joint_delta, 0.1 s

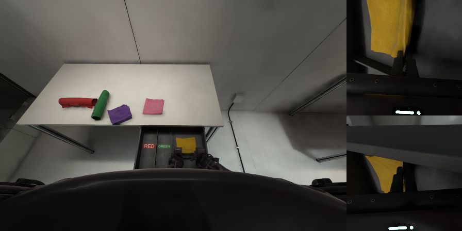R joints -6 35 -55 84 10 -30 -35, 344 -160 777, 48 12 -87, -87 0 -49, 4. L joints -8 -1 -51 66 28 -32 -64, 346 -43 778, 49 -12 -86, -87 0 -50, 5. Torso joints 944. Base. Head 0 58. Camera 121 -2 1641, 53 0 -85, 0 -100 0

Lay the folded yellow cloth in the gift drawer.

R501499502497494499503501 L501499502495497498501499 B500500500 E500500
